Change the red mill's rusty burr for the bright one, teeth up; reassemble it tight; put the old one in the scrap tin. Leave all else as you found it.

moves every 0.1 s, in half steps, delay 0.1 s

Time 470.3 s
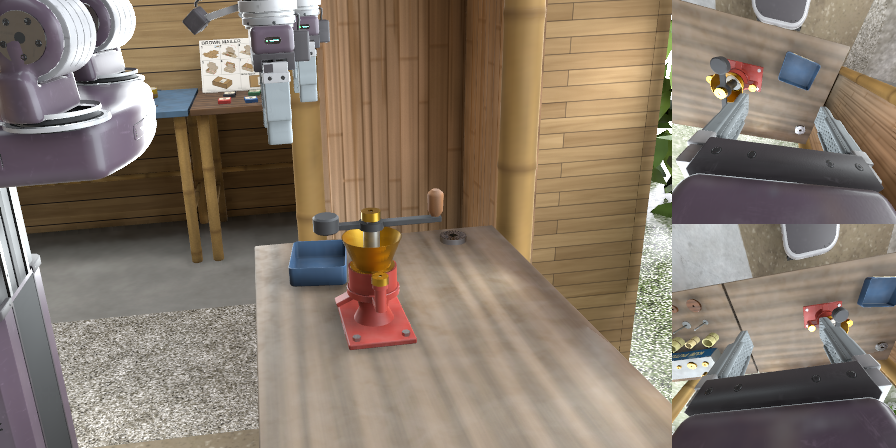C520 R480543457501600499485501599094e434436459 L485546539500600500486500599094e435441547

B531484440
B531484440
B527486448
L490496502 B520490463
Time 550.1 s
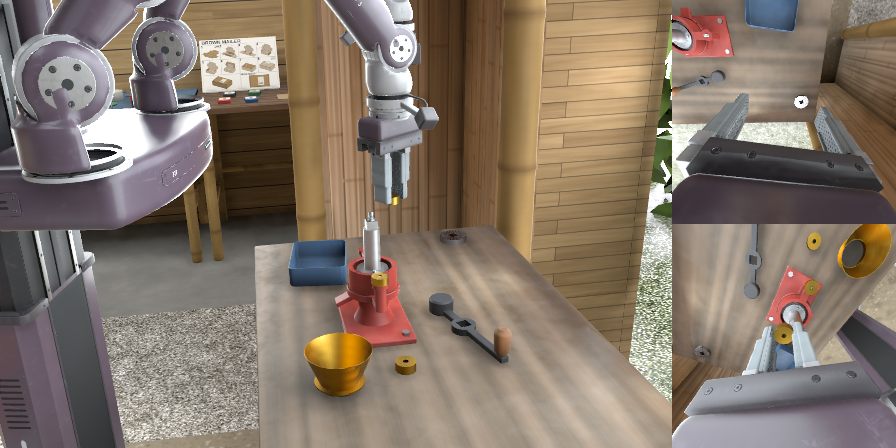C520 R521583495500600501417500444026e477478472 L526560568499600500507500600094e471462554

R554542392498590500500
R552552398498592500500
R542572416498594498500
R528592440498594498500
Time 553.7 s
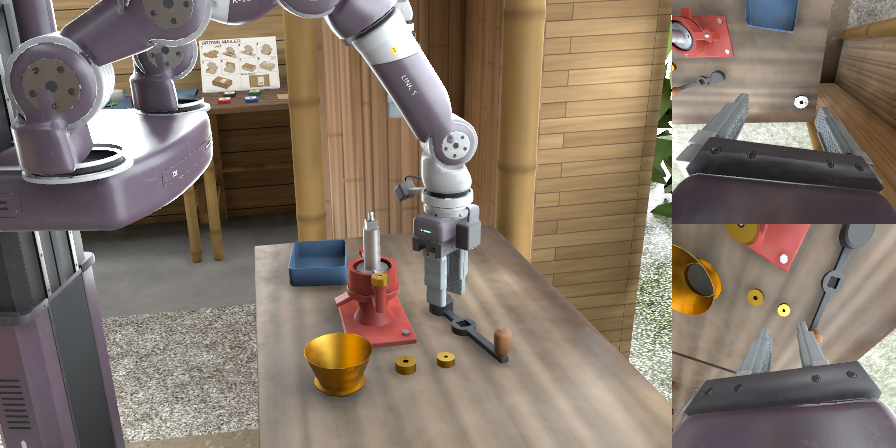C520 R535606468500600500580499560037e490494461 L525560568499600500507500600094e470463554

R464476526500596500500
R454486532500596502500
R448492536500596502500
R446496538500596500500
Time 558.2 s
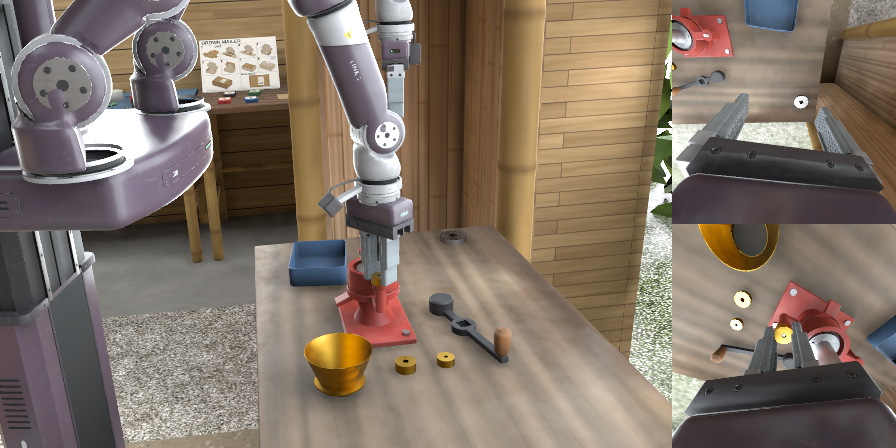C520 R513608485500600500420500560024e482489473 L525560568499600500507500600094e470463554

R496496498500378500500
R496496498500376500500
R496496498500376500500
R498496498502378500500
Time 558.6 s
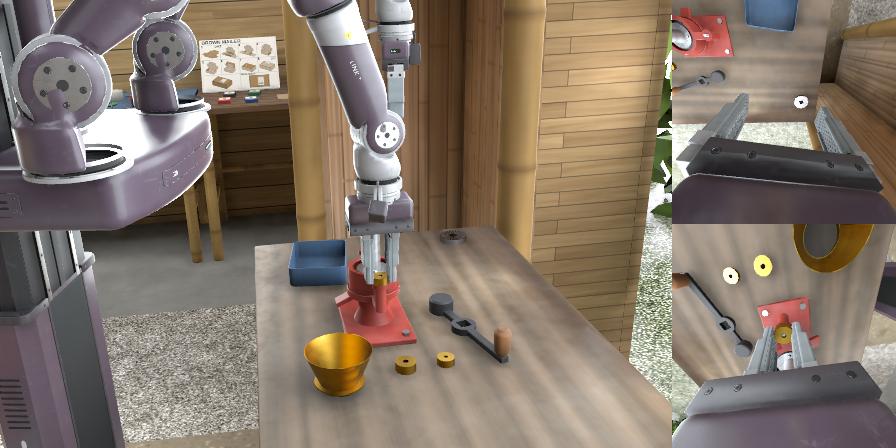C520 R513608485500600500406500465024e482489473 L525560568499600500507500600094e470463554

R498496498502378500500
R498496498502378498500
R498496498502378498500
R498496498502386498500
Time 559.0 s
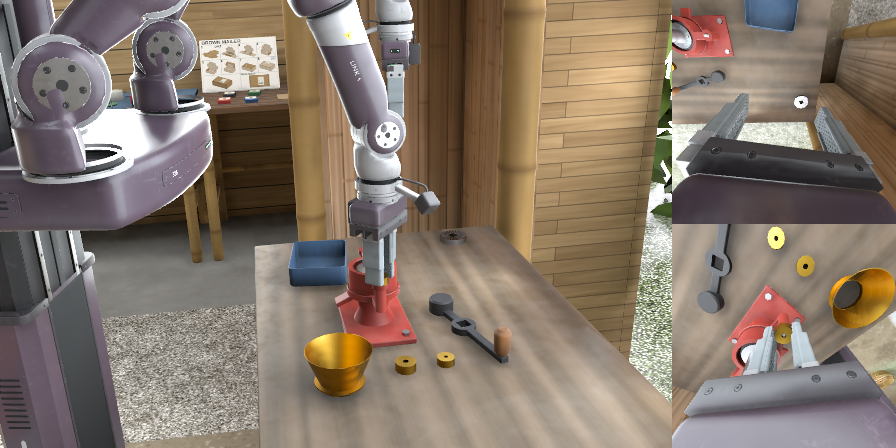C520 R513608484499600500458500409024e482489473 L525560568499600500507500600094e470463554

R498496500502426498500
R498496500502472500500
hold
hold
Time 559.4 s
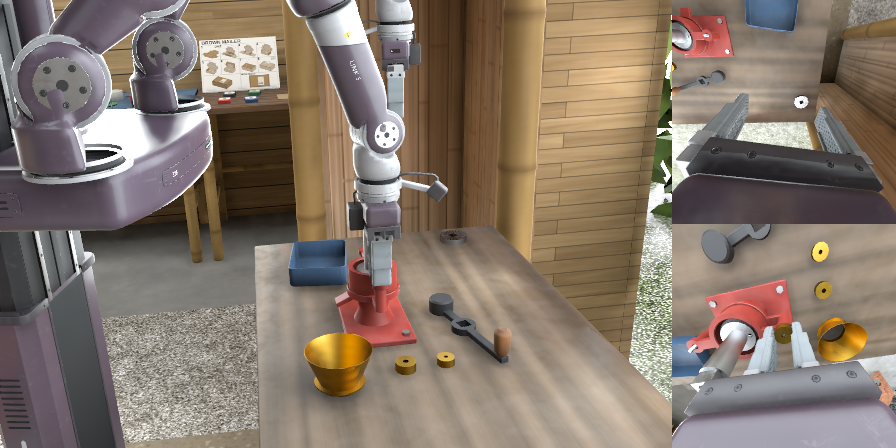C520 R513608484500600500512500401024e482489473 L525560568499600500507500600094e470463554

R498496500500550500512
R498496500500600500500
R498496498500622500500
R496498498500622500500
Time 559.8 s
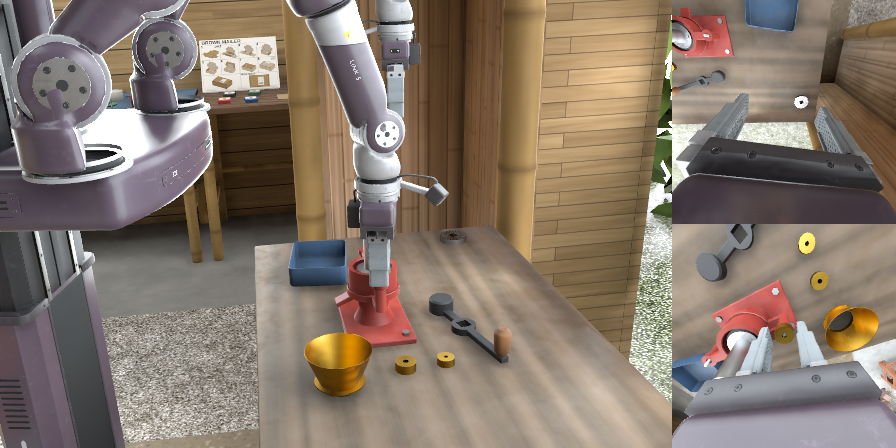C520 R513607485500600500467500406036e482489473 L525560568499600500507500600094e470463554

R498500498500622500500
R498500498500622500500
R498498498500622500500
R498498498500624500500
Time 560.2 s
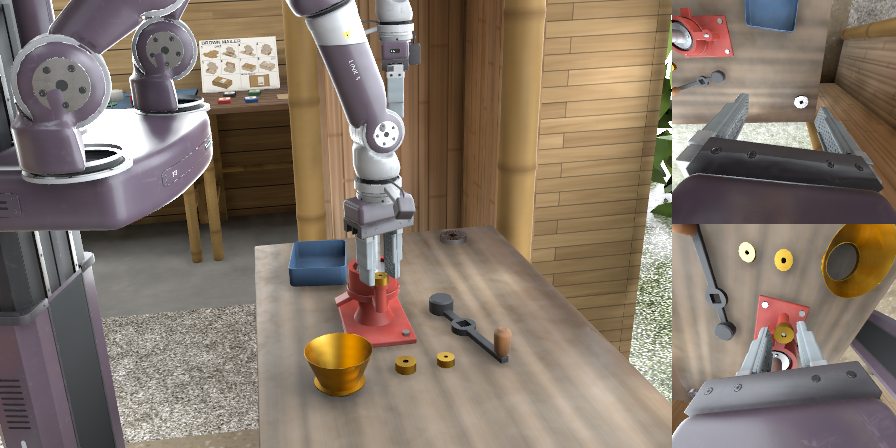C520 R513608484500600500406500467036e482489473 L525560568499600500507500600094e470463554

R496500498500622502500
R498500498500622502500
R498498498500622500500
R498498498500622500500
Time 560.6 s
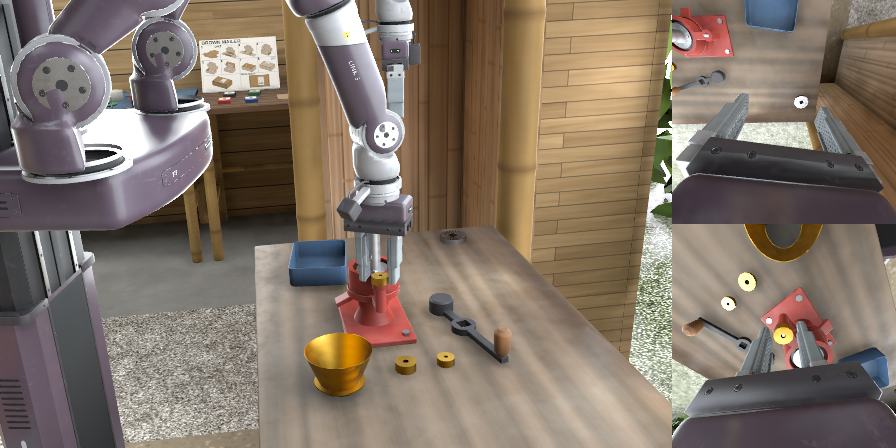C520 R513608484500600500410500543036e482489473 L525560568499600500507500600094e470463554

R498498500500622500500
R498498500500622502500
R498498498500622502500
R498500498500624500500
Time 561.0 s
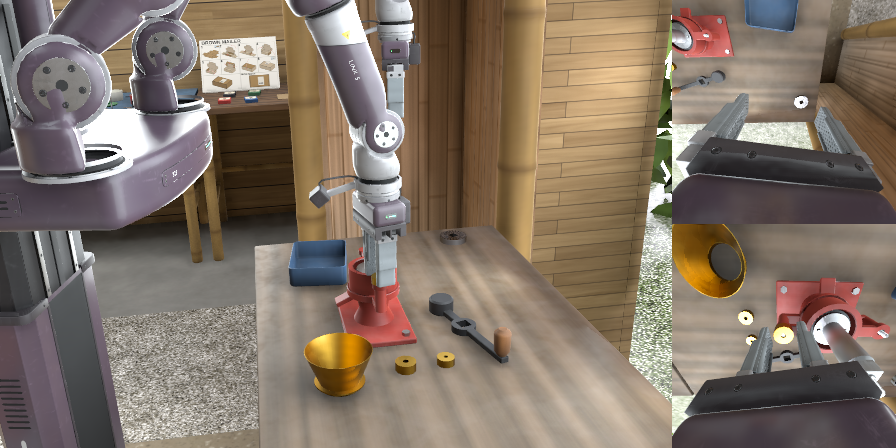C520 R513608485500600500477500597036e482489473 L525560568499600500507500600094e470463554

R498500498500624500500
R496498498500622500500
R498498498500622500500
R498498500500622500500
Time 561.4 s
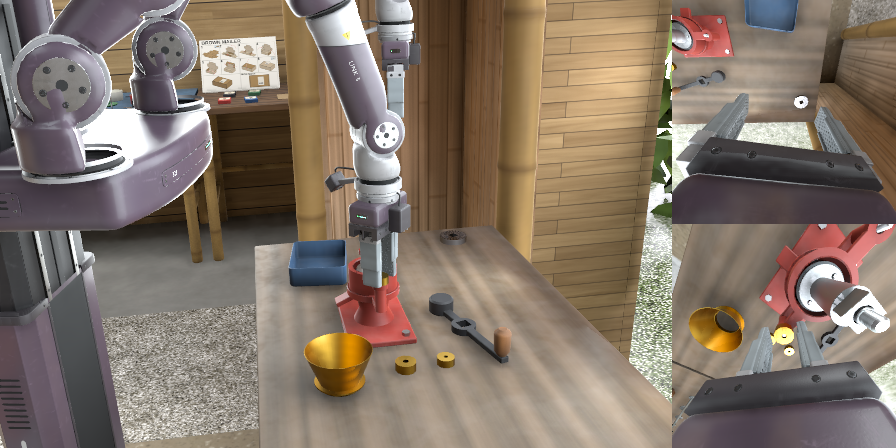C520 R513608484500600500571500571036e482489473 L525560568499600500507500600094e470463554

R498498500500622502500
R498498498500622502500
R498500498498624500500
R498500498498606500485
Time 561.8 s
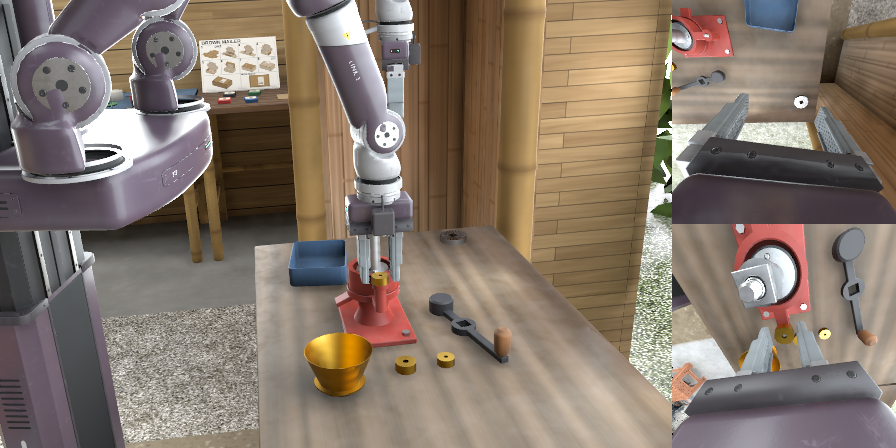C520 R513608485499600501600501500036e482489472 L525560568499600500507500600094e470463554

R498498498500522500500
R496496498502434500500
R496496498502386498500
R496496498500376498494
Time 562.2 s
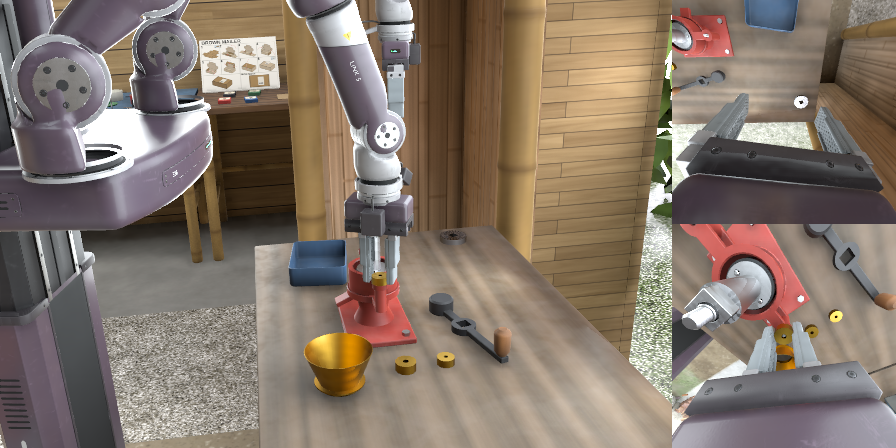C520 R513608485500600500600500491026e482489473 L526560568499600500507500600094e470463554

R496496498500378500500
R496496498500378500500
R498496498500378500500
R498496498500376500500
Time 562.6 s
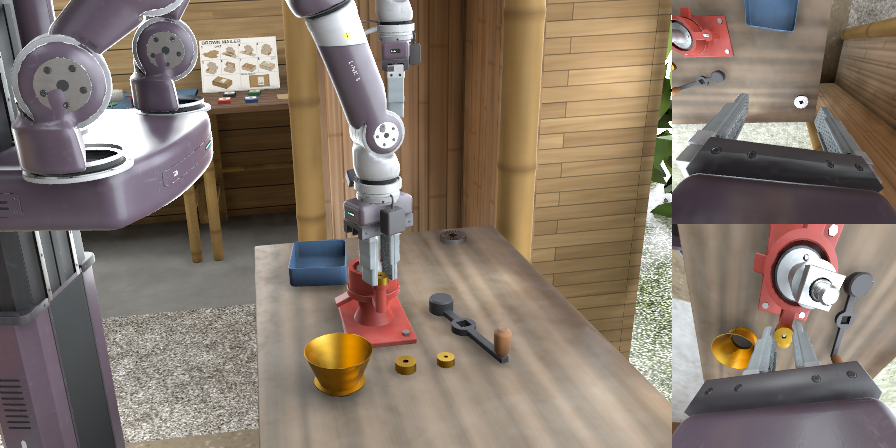C520 R513608485500600500569500572026e481489473 L525560568499600500507500600094e470463554

R498496498502376500500
R498496498502378500500
R498496498500378500500
R498496500500376498500
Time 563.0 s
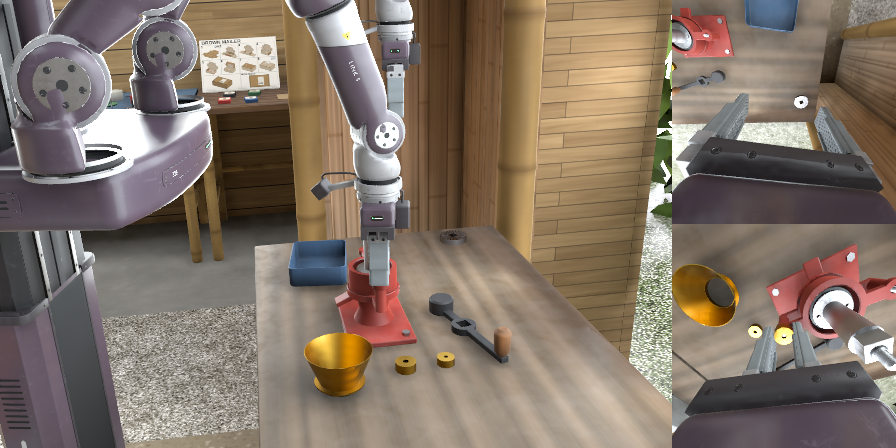C520 R513608484500600500498500600026e481490472 L525560568499600500507500600094e470463554

R498496500502376498500
R498496500502378500500
R498496500500378500500
R498496500500378498500
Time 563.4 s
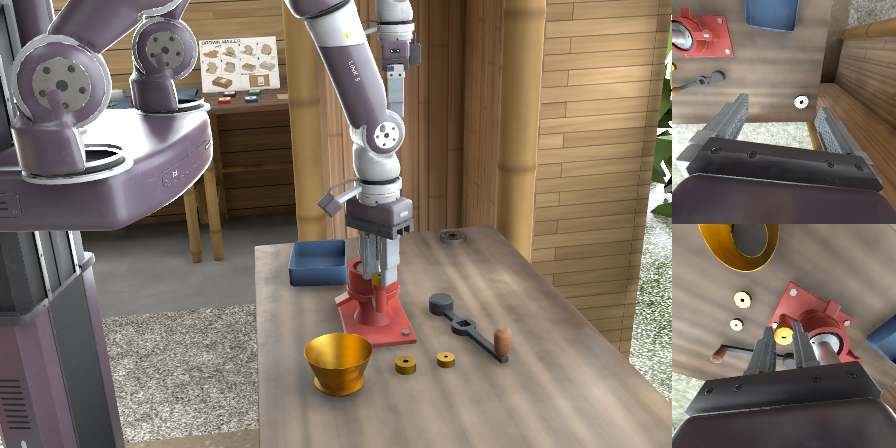C520 R513608484500600500420500561026e481490472 L525560568499600500507500600094e470463554

R498496500502378498500
R496496500502378500500
R496496500500376500500
R496496500500378498500
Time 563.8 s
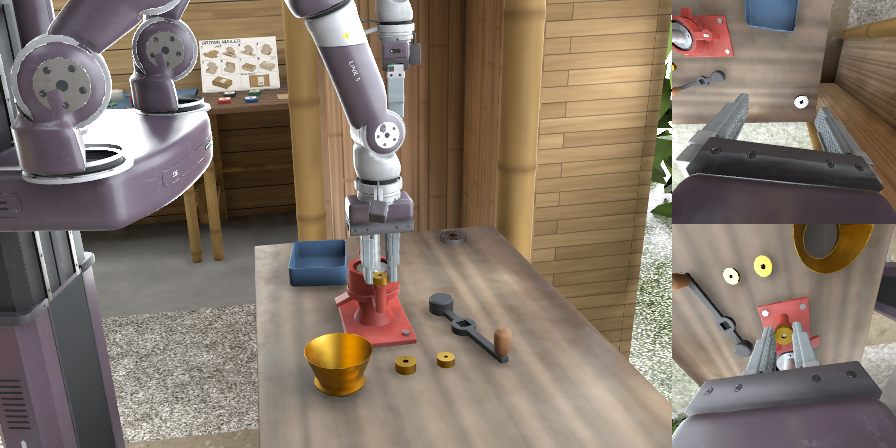C520 R513608484500600500406500465026e481490472 L525560568499600500507500600094e470463554

R496496500502378500500
R496496500502378500500
R496496500502376500500
R496494500502384498500
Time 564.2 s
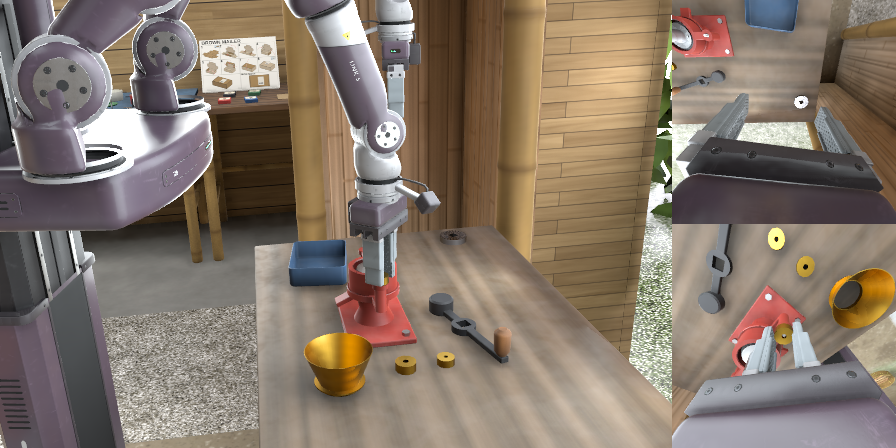C520 R513608484500600500458500409026e481490472 L525560568499600500507500600094e470463554

R496496500502426500500
hold
R496496500500496500500
hold
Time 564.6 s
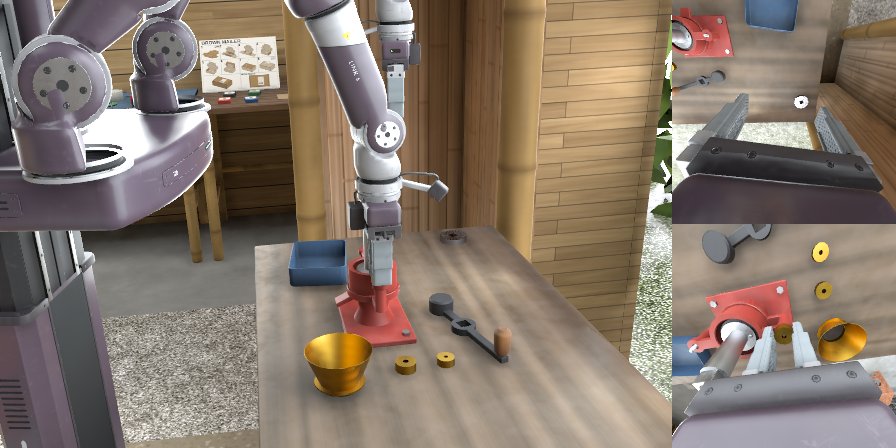C520 R513608484500600500512500401026e481490472 L525560568499600500507500600094e470463554

hold
R496496500500552500510e506496502 Le502504500
R496496500500602500500
R496496500500622500500
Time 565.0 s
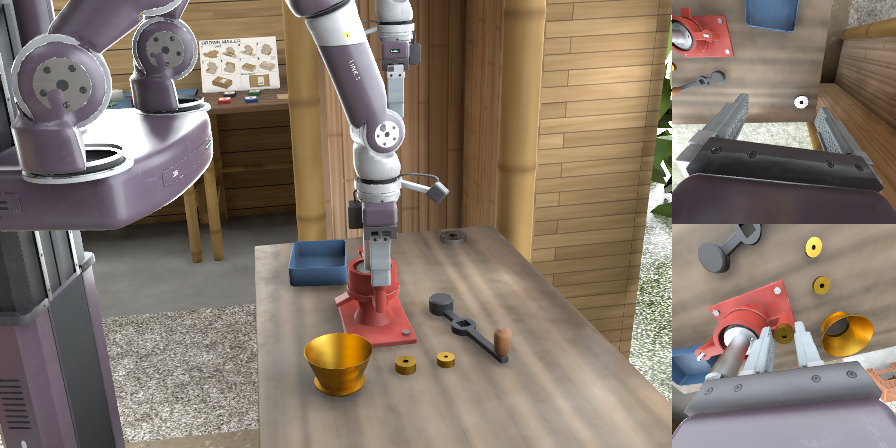C520 R513607485500600500478500402036e481489473 L525560568499600500507500600094e470463554

R498498498500622500500
R498500496500622502500
R498500498500622502500
R498498498500624500500
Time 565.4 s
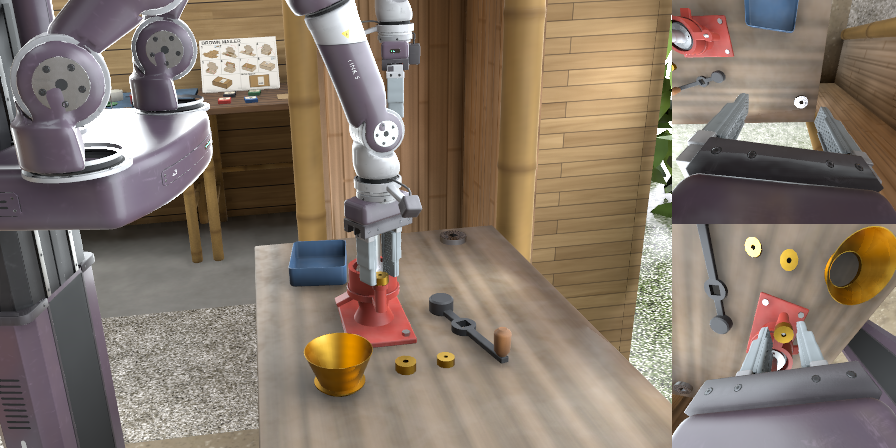C520 R513607485500600501410500456036e482489472 L525560568499600500507500600094e470463554

R498498498498622500500
R498498498500622502500
R498498500500622500500
R498498498500622500500
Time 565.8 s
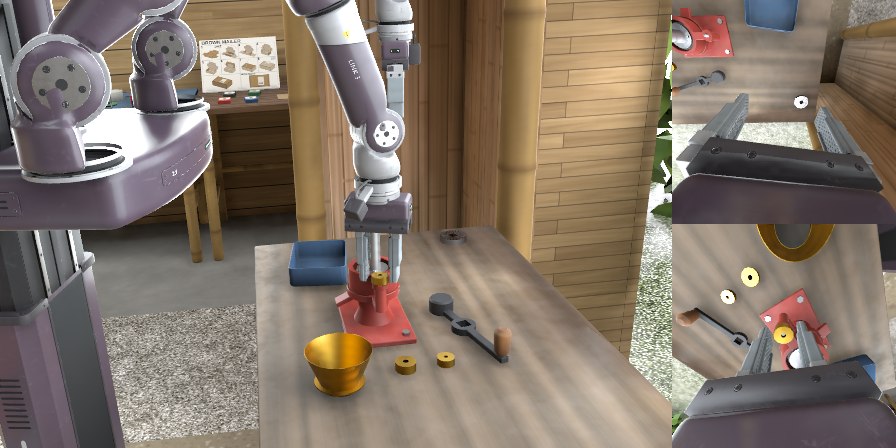C520 R513607485500600500410500543036e482489473 L525560568499600500507500600094e470463554

R498500498500622500500
R498500498500622502500
R498498498500622502500
R498498498500624500500
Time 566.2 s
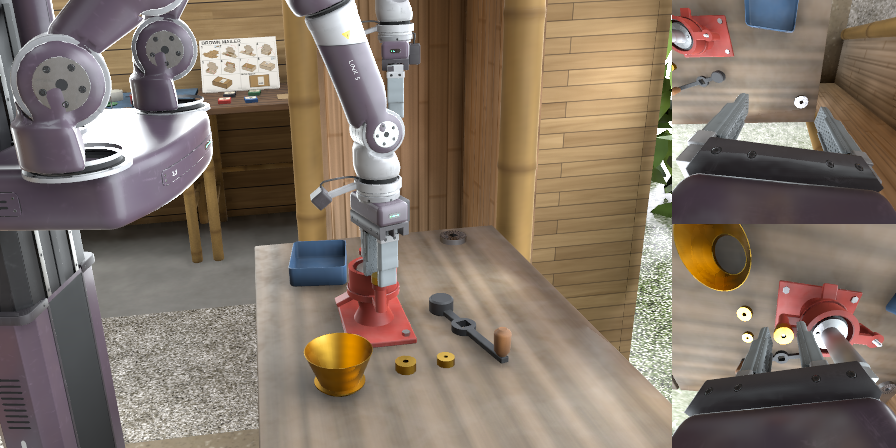C520 R513607484500600500477499597036e482489472 L525560568499600500507500600094e470463554

R498498500500624500500
R496498500500622500500
R498498498500622500500
R498500498500622500500
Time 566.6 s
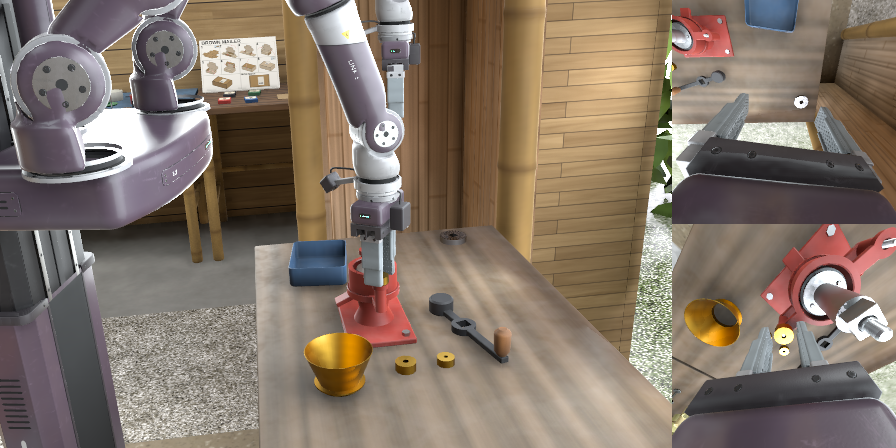C520 R513607485500600500562500578036e481489473 L525560568499600500507500600094e470463554

R498500498500624502500
R498498498500622502500
R498498498500622500500
R498498500498622500500
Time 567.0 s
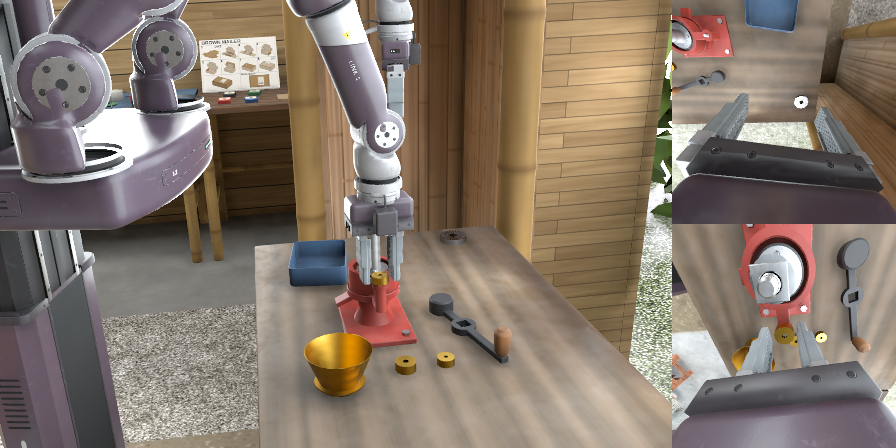C520 R513608484500600501600500500036e482489472 L525560568499600500507500600094e470463554

R498498500498606500485
R498498498500524500500
R496498498502434500500
R496498498502386500500
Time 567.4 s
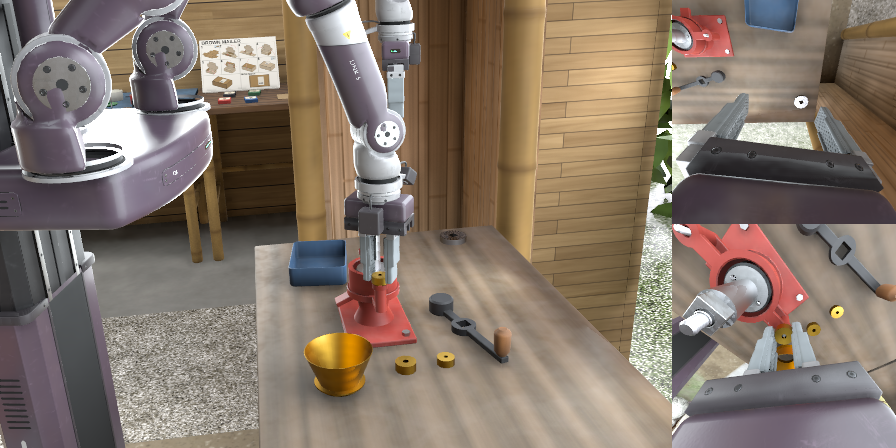C520 R513607485500600500598500480025e482489473 L525560568499600500507500600094e470463554

R496498498500376500496
R496498498500376498500
R498498498502378498500
R498498498502378500500
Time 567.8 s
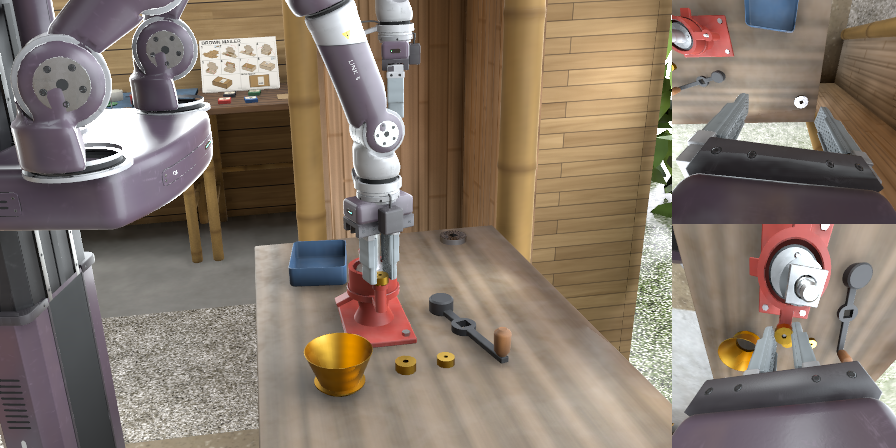C520 R513607485500600500577500564025e481489473 L525560568499600500507500600094e470463554

R498498498500378500500
R498498498500378498500
R498498498500376498500
R498498498500376500500
